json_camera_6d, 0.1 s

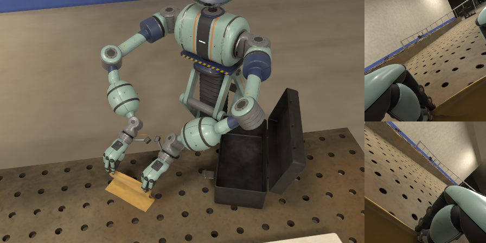R -294 206 1403, -28 83 49, -55 28 -79, 0, tips 14 37 125, 24 45 124, 7 48 126, -10 43 56. L -146 265 1340, -27 83 49, 54 -30 79, 0, tips 13 -36 125, 24 -45 124, 6 -47 125, -11 -44 55. Camera 1212, -4 -71 -71
{"right": {"position": [-0.294, 0.206, 1.403], "rotation": [0.791, 0.484, -0.375, -0.547, 0.283, -0.788], "gripper": 0.000, "thumb": [0.014, 0.037, 0.125], "index": [0.024, 0.045, 0.124], "middle": [0.007, 0.048, 0.126], "ring": [-0.010, 0.043, 0.056]}, "left": {"position": [-0.146, 0.265, 1.340], "rotation": [-0.799, -0.477, 0.365, 0.538, -0.296, 0.789], "gripper": 0.000, "thumb": [0.013, -0.036, 0.125], "index": [0.024, -0.045, 0.124], "middle": [0.006, -0.047, 0.125], "ring": [-0.011, -0.044, 0.055]}}

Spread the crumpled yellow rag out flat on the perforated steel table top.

{"right": {"position": [-0.283, 0.207, 1.428], "rotation": [0.781, 0.500, -0.373, -0.552, 0.273, -0.788], "gripper": 0.000, "thumb": [0.019, 0.070, 0.109], "index": [0.018, 0.033, 0.118], "middle": [0.004, 0.032, 0.116], "ring": [-0.010, 0.043, 0.056]}, "left": {"position": [-0.135, 0.266, 1.364], "rotation": [-0.794, -0.486, 0.365, 0.540, -0.291, 0.789], "gripper": 0.000, "thumb": [0.019, -0.069, 0.109], "index": [0.018, -0.033, 0.118], "middle": [0.004, -0.032, 0.116], "ring": [-0.010, -0.043, 0.056]}}
